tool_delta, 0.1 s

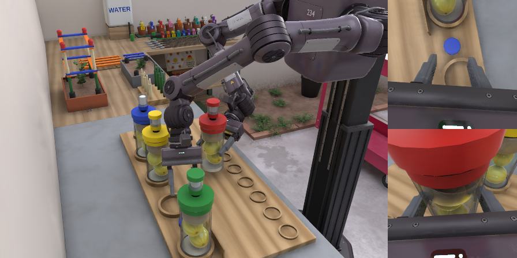R 51 598 929, -57 38 -73, -78 0 62, 77. L -33 622 746, 6 87 -49, -99 0 -12, 51. Base. Camera 727, 0 49 87, 100 1 0

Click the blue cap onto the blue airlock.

R501500499500500500483 L501499507 B500500500
